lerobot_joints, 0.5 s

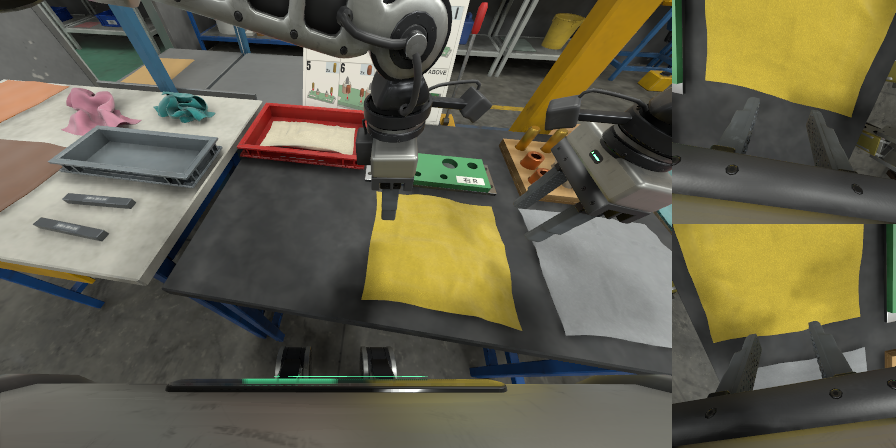R joints 122 84 -112 132 -77 88 -33, 312 -290 939, 4 14 -99, 99 -17 2, 50. L joints 115 4 -105 98 -65 67 -12, 349 -84 938, -2 -13 -99, -99 16 -1, 50. Torso joints 342. Base. Head 0 55. Camera 112 0 1204, 58 0 -82, 0 -100 0
{"right_j1.pos": 121.8, "right_j2.pos": 84.2, "right_j3.pos": -111.7, "right_j4.pos": 131.8, "right_j5.pos": -77.2, "right_j6.pos": 87.9, "right_j7.pos": -32.9, "right_grip.pos": 46, "left_j1.pos": 114.5, "left_j2.pos": 3.8, "left_j3.pos": -105.2, "left_j4.pos": 98.1, "left_j5.pos": -65.4, "left_j6.pos": 66.7, "left_j7.pos": -12.1, "left_grip.pos": 46, "t1.pos": 341.9, "forward.pos": 0.0, "left.pos": 0.0, "turn_left.pos": 0.0, "pan.pos": 0.1, "tilt.pos": 54.9}

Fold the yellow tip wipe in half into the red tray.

{"right_j1.pos": 121.7, "right_j2.pos": 86.2, "right_j3.pos": -111.5, "right_j4.pos": 131.9, "right_j5.pos": -77.2, "right_j6.pos": 89.5, "right_j7.pos": -34.4, "right_grip.pos": 46, "left_j1.pos": 114.4, "left_j2.pos": 2.7, "left_j3.pos": -104.9, "left_j4.pos": 98.0, "left_j5.pos": -65.3, "left_j6.pos": 66.3, "left_j7.pos": -11.0, "left_grip.pos": 46, "t1.pos": 341.9, "forward.pos": -0.2, "left.pos": 0.0, "turn_left.pos": 0.0, "pan.pos": 0.0, "tilt.pos": 54.9}
